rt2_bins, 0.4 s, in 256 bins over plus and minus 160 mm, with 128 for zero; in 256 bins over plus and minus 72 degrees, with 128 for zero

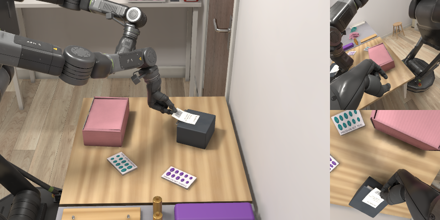R 613 -23 91, 80 -34 -50, -46 19 -87, 0, tips 15 38 124, 17 49 125, 6 44 73, -10 40 65, -21 39 58. L 392 222 135, -34 5 -94, 10 100 2, 5, tips 14 -33 124, 16 -62 126, 6 -44 74, -10 -40 66, -21 -39 59. Base. Camera 533 -1338 1000, 3 82 -57, 100 -4 1

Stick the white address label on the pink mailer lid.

0 109 136 148 128 128 128 255 129 131 126 129 125 126 128 128 126 128 128 126 128 128 126 128 128 128 128 128 128 241 128 128 128 128 128 128 128 128 128 128 128 128 128 128 128 128 128 128
